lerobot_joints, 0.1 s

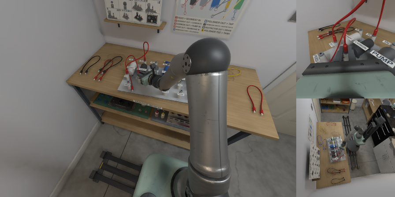R joints -28 36 1 114 139 49 -162, 548 416 899, 47 84 -28, 88 -48 1, 14. Torso joints 420. Base. Camera 2 173 1423, 56 19 -80, 32 -95 0
{"j1.pos": -28.3, "j2.pos": 36.1, "j3.pos": 1.5, "j4.pos": 114.4, "j5.pos": 139.0, "j6.pos": 49.1, "j7.pos": -161.7, "grip.pos": 12, "t1.pos": 420.4, "forward.pos": 0.0, "left.pos": 0.0, "turn_left.pos": 0.0}

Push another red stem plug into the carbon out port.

{"j1.pos": -28.4, "j2.pos": 37.0, "j3.pos": 1.4, "j4.pos": 114.1, "j5.pos": 139.0, "j6.pos": 48.9, "j7.pos": -161.9, "grip.pos": 0, "t1.pos": 420.0, "forward.pos": 0.0, "left.pos": 0.1, "turn_left.pos": 0.0}
